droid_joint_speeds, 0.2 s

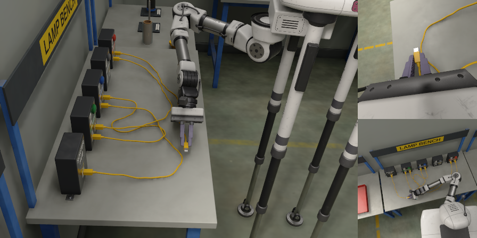R joints 31 95 -106 137 -110 31 15, 475 341 45, -11 70 -71, 99 16 1, 15. Torso joints 648. Base. Camera 406 1341 899, 8 -80 -60, -99 -14 6

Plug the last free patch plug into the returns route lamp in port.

[0.72, 0.04, 0.18, 0.27, -0.28, 0.21, 0.56, 1.00, 0.004, 0.000, 0.000, 0.00]
